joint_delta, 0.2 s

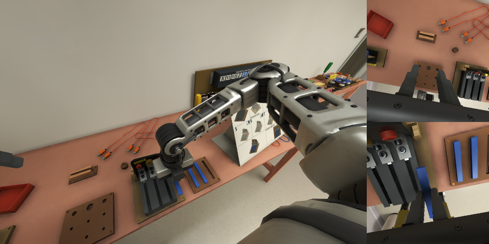R joints 92 31 -112 124 -101 72 -86, 312 -89 108, 0 -1 -100, 1 -100 1, 14. L joints 125 69 -106 132 -90 84 -118, 388 250 311, 38 0 -92, 0 -100 0, 34. Torso joints 476. Base. Camera 118 -35 538, 70 -31 -64, -41 -91 0

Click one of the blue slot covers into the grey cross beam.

R500390528443533509547494 L502499501499503501499500 T499 B500500500
